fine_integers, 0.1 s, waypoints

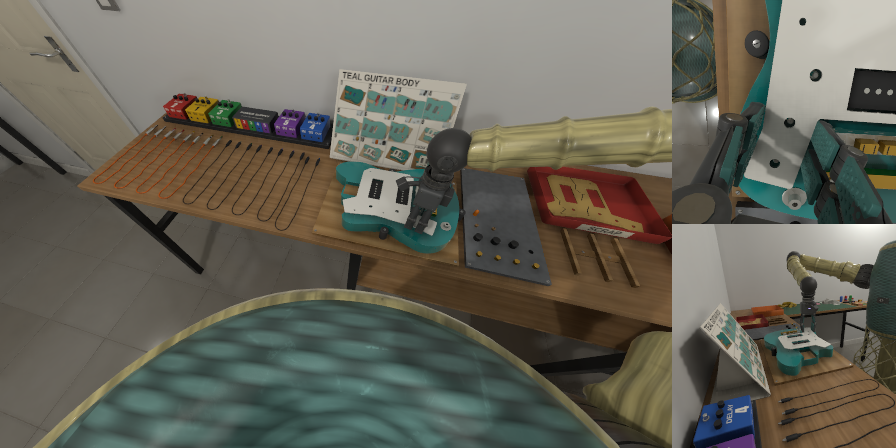R 545 -173 93, 0 0 -100, 94 -35 1, 47. Base. Head 7 55. Camera 122 8 636, 57 7 -82, 12 -99 0
54525,-17336,9307,25782,17835,21,4726,0,0,0,1193,9601

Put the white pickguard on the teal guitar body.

54525,-17336,8507,25757,17977,79,3370,-6,0,10,1187,9588
